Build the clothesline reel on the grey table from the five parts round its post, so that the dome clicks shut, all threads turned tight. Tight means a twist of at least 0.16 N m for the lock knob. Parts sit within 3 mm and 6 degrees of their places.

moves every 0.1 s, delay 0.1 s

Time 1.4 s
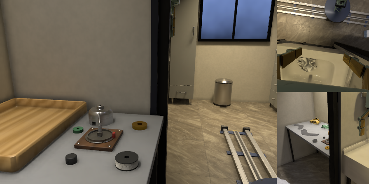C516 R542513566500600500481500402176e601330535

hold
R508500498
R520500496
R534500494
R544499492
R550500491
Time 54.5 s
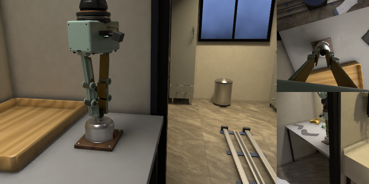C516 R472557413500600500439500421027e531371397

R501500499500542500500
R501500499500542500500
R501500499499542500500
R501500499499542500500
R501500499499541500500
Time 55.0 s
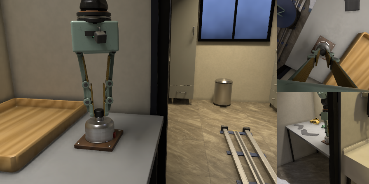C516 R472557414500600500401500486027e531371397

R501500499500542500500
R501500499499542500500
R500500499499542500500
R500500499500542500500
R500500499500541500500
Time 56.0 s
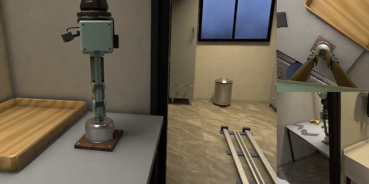C516 R472557413500600500483500599027e531371397

R500499499500516500500
hold
hold
R500499500500500500511
hold
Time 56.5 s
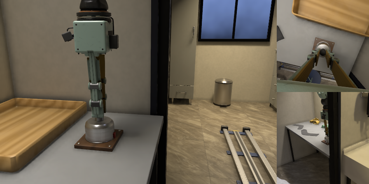C516 R472557413500600500506500600027e531371397

hold
R500500500
R500501500500497500500
R500500500500483500500
R500500500500467500500
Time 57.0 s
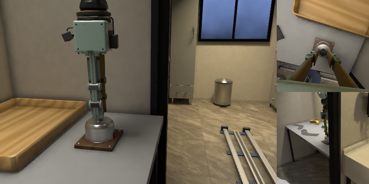C516 R472557413500600500502500600038e531371397

R500500500500459500500
R500500500500458500500
R500500500500458500500
R500500500500458500500
R500500500500458500500
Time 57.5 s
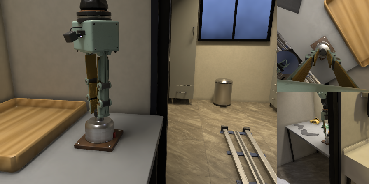C516 R472557413500600500433500575038e531371397

R500500500500458500500
R500500500500458500500
R500500500500458500500
R500500500500459500500
R500500500500459500500
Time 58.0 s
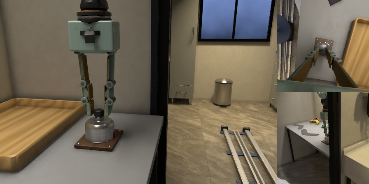C516 R472557413500600500400500507038e531371397

R500500500500458499500
R500500500500458499500
R500500500500458500500
R500500500500458500500
R500500500500458500500
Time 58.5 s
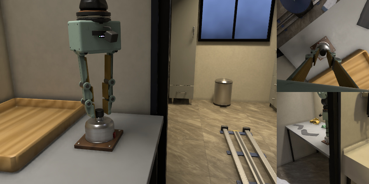C516 R472557413500600500424500435038e531371397

R500500500500459500500
R500500500500459500500
R500500500500458500500
R500501500500458500500
R500500500500458500500
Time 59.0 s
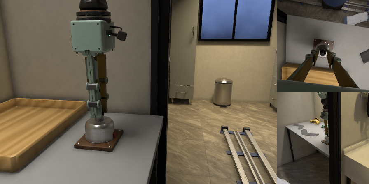C516 R472557413500600500490500400038e531371397

R500500500500459500500
R500500500500459500500
R500500500500458500500
R500500500500458500500
R500500500500458500500
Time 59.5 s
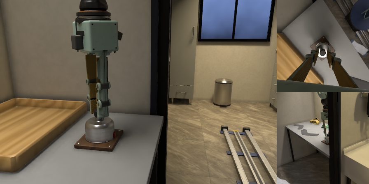C516 R472557413500600500563500422038e531371397

R500500500500458500500
R500500500500458500500
R500500500500459500500
R500500500500459500500
R500500500500458500500
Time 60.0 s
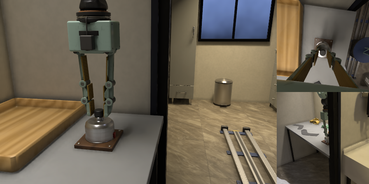C516 R472557413500600500599500487038e531371397

R500500500500458500500
R500500500500458500500
R500500500500458500500
R500500500500458500500
R500500500500458500500
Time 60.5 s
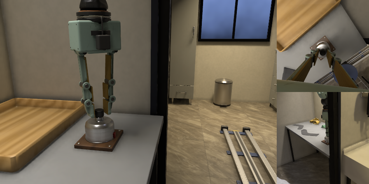C516 R472557413500600500580500560038e531371397

R500500500500461500500
R500500500500476500500
R500500500500491500500
hold
R500500500500501500479
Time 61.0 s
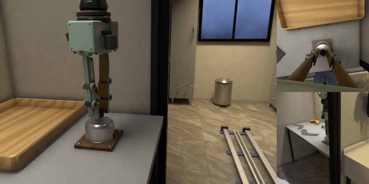C516 R472557413500600500545500589038e531371397

hold
hold
hold
hold
hold
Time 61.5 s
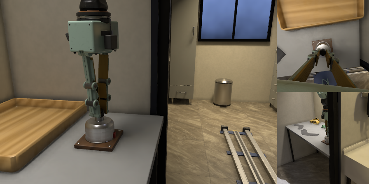C516 R472557413500600500546500589026e531371397

R500500500500503500500
R500500500500517500500
R500500500500532500500
R500500500500541500500
R500500500500542500500
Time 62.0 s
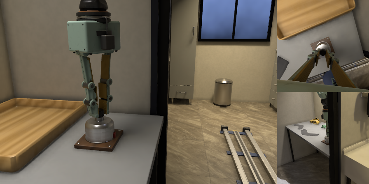C516 R472557413500600500571500571026e531371397

R500500500500542500500
R500500500500542500500
R500500500500542500500
R501499500500542500500
R501499500500542500500
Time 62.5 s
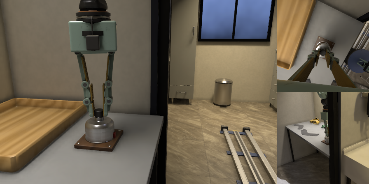C516 R472557413500600500600500501026e531371397

R501499500500542500500
R501499500500541500500
R501499500500542500500
R501499500500542500500
R501499500500542500500
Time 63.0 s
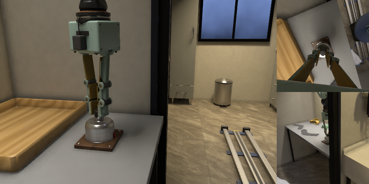C516 R472557413500600500572500431026e531371397

R501499500500542500500
R501499500500542500500
R501499500500542500500
R501499500500542500500
R501499500500542500500
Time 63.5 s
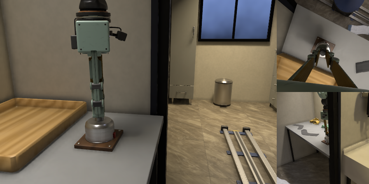C516 R472557413500600500504500400026e531371397

R501499500500542500500
R501499500500542500500
R501499499500542500500
R501499499500542500500
R501499499500542499500
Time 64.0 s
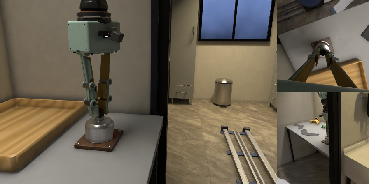C516 R472557413500600500433500426026e531371397

R501499499500542499500
R501499499500541500500
R501499499500542500500
R501499499500542500500
R501499499499542500500
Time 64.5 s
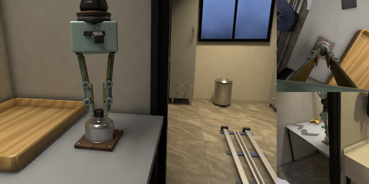C516 R472557414500600500400500494026e531371397

R501499499499542500500
R501499499499542500500
R500499499500541500500
R500499499500542500500
R500499499500542500500
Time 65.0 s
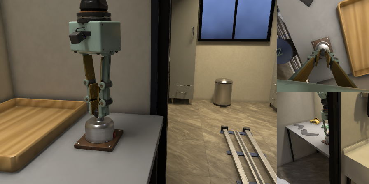C516 R472557413500600500424500565026e531371397

R500499499500542500500
R500499499500541500500
R500499499500542500500
R500499500500539500500
R500499500500525500500
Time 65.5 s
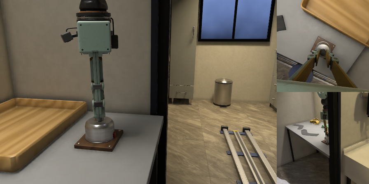C516 R472557413500600500491500600026e531371397

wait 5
R500498500
hold
hold
R500498500500500500512
hold
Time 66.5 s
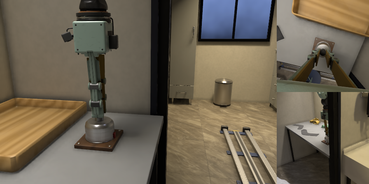C516 R472557413500600500505500600026e531371397

hold
hold
R500500500499491500500
R500500500499474500500
R500500500500462500500
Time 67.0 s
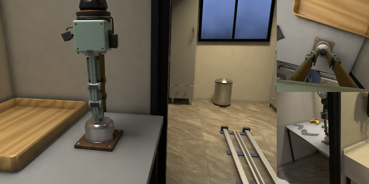C516 R472556413500600500501500600038e531371397

R501500500500458500500
R501500500500458500500
R500500501500458500500
R499500500500458500500
R500500500500458500500
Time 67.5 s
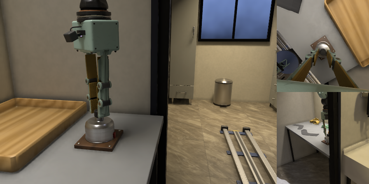C516 R472556413500600500433500575038e531371397

R500500500500459500500
R500500500500459500500
R500500500500458500500
R500500500500458500500
R500500500500458500500
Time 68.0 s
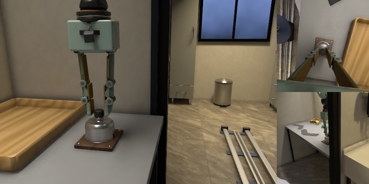C516 R472556413500600500400500507038e531371397

R500500500500458500500
R500500500500458500500
R500500500500459500500
R500500500500459500500
R500500500500458500500
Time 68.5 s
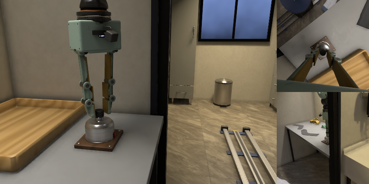C516 R472556413500600500424500436038e531371397

R500500500500458500500
R500500500500458500500
R500500500500458500500
R500500500500458500500
R500500500500459500500
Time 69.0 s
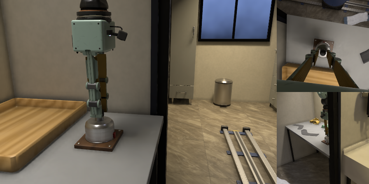C516 R472556413500600500491500400038e531371397

R500500500500459500500
R500500500500458500500
R500500500500458500500
R500500500500458500500
R500500500500458500500
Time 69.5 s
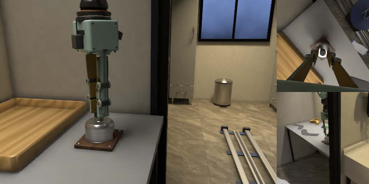C516 R472556413500600500563500422038e531371397

R500500500500458500500
R500500500500459500500
R500500500500459500500
R500500500500458500500
R500500500500458500500
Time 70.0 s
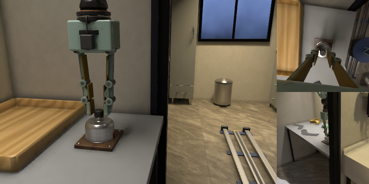C516 R472556413500600500599500487038e531371397

R500500500500458500500
R500500500500459500500
R500500500500459500500
R500500500500458500500
R500500500500458500500
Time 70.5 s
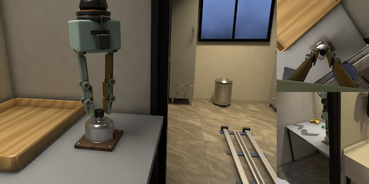C516 R472556413500600500580500560038e531371397

R500500500500467500500
R500500500500484500500
hold
hold
R500500500500500500479
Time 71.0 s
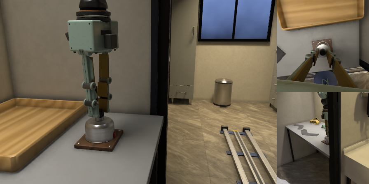C516 R472556413500600500545500589038e531371397

hold
hold
hold
hold
hold
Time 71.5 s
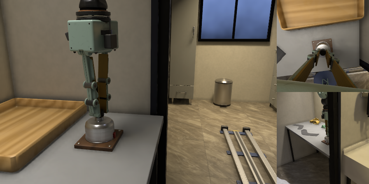C516 R472556413500600500545500589027e531371397

R501500500500510500500
R501500500500526500500
R501500500500538500500
R501500500500542500500
R501500500500543500500
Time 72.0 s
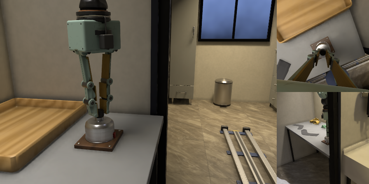C516 R472556413500600500576500565027e531371397

R501500500500542500500
R501500500500542500500
R501500500500543500500
R501500500500542500500
R501500500500542500500
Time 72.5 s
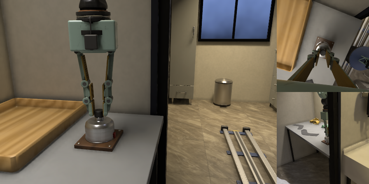C516 R472556413500600500600500493027e531371397

R501500500500542500500
R501500500500543500500
R501500500500543500500
R501500500500543500500
R501500500500542500500
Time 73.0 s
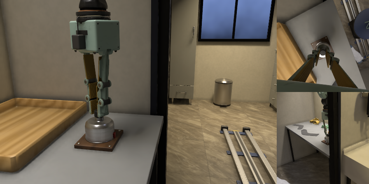C516 R472556413500600500567500425027e531371397

R501500500500542500500
R501500500500542500500
R501500500500542500500
R501500500500542500500
R501500500500542500500
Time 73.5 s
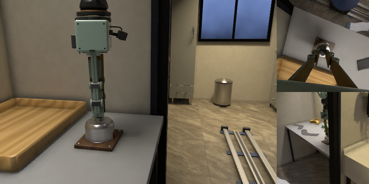C516 R472556413500600500496500400027e531371397

R501500500500542499500
R501500500500543499500
R501500500500542500500
R501500500500542500500
R501500500500542499500
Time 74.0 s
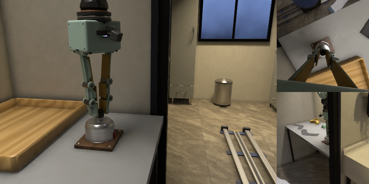C516 R472556413499600500428499431027e531371397

R501500500500542499500
R501500500500542500500
R501500500500542500500
R501500500500542499500
R501500500500543500500
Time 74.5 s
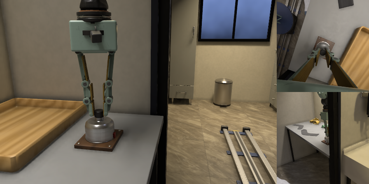C516 R472556413500600500400500501027e531371397

R501500500500542500500
R501500500499542500500
R501500500500542500500
R501499500500542500500
R500499500500542499500
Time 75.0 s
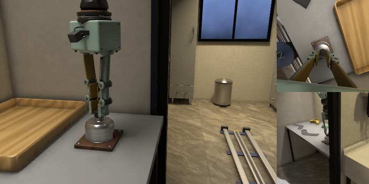C516 R472557413500600500429500571027e531371397

R501499500499542500500
R501499500500542500500
R501499500500542500500
R500499500500533499500
R500499500500516500500
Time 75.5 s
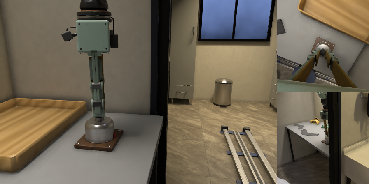C516 R472557413500600500498500600027e531371397

R500499500500504500500
hold
hold
R501499500500500500511
hold
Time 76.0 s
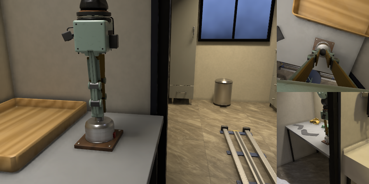C516 R472557413500600500505500600027e531371397

hold
hold
hold
hold
R499500500500491500500
R499500500500476500500
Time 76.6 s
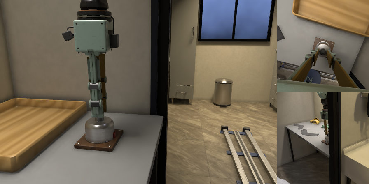C516 R472556413500600500505500600038e531371397

R500500500500464500500
R501500500500460500500
R500500500500460500500
R500500500500461500500
R500500500500460500500
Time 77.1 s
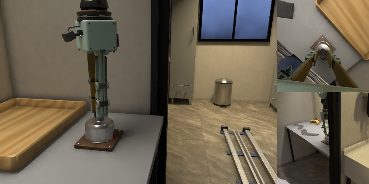C516 R472556413500600500449500586038e531371397

R500500500500460500500
R500500500500461500500
R500500500500461500500
R500500500500460500500
R500500500500460500500
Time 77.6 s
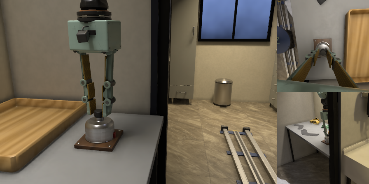C516 R472556413500600500404500529038e531371397

R500500500500461500500
R500500500500461500500
R500500500500461500500
R500500500500460500500
R500500500500469500500
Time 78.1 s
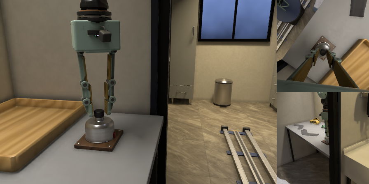C516 R472556413500600500409500458038e532371397

R500500500500484500500
hold
hold
R500500500500501500479
hold
hold
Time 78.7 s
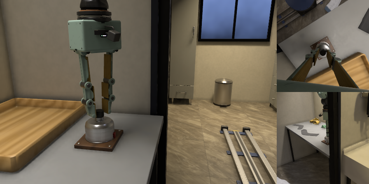C516 R472556413500600500425500434038e532371397

hold
hold
hold
hold
hold
hold
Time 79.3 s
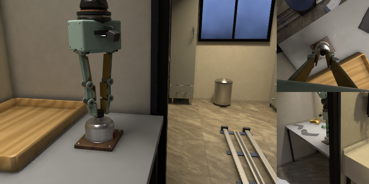C516 R472556413500600500424500434027e532371397

hold
R500500501500509500500
R500500501500524500500
R500500501500536500500
R500500500500540500500
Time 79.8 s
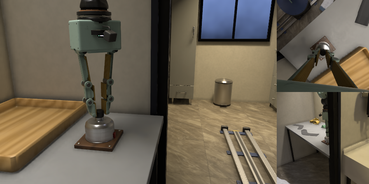C516 R472556413500600500412500453027e532371397

R500500500500540500500
R500500501500540499500
R501500501500540499500
R501500501500540500500
R501500501501541500500
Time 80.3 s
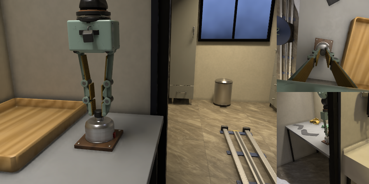C516 R472556413500600500403500525027e531371397

R501500501500540500500
R501500500500540500500
R501500501500540500500
R501500500500541499500
R500500500500540499500
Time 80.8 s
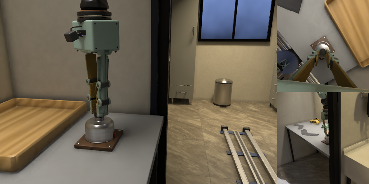C516 R472556414500600500444500583026e532371397

R500500500500532500500
R500500500500517500500
hold
R500500500500501500500
hold
